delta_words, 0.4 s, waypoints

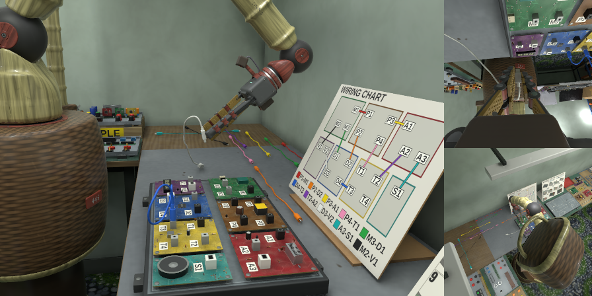R -22 192 882, -74 65 -17, 17 -6 -98, 13. Base. Camera 1160, 0 26 97, 100 -1 0

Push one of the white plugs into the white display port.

R left 20 down 58 near 59 tipaway 1 cw 1 tipleft 12 close 12 B500500500
